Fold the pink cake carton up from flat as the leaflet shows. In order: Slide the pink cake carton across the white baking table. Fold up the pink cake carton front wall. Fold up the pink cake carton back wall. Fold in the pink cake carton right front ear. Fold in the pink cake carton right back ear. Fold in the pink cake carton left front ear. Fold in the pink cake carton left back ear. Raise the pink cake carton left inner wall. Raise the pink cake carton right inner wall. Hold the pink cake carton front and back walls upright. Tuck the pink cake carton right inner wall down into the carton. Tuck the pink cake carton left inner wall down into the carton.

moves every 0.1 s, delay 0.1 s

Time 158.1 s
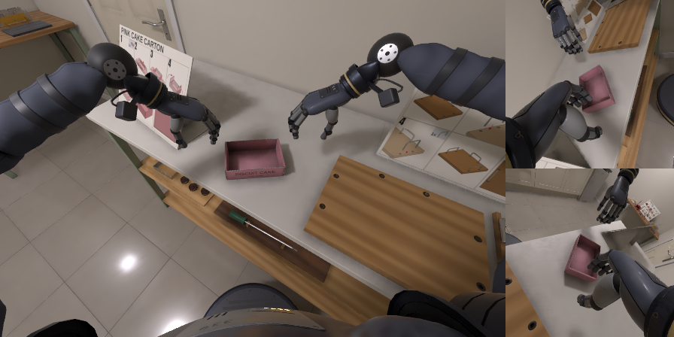C553 R538587344500600500400500508058t515511624i521584625m504583625r487584622l472586609e619540290 L464587337499600500404499473058t514490624i521416625m504416625r487416621l472414609e383558283 E496553

hold
hold
hold
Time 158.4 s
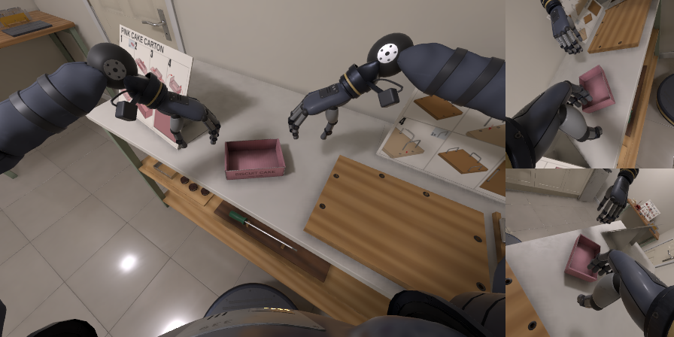C553 R538587344500600500400500508058t515511624i521584625m504583625r487584622l472586609e619540290 L464587337499600500404499473058t514490624i521416625m504416625r487416621l472414609e383558283 E496553

done
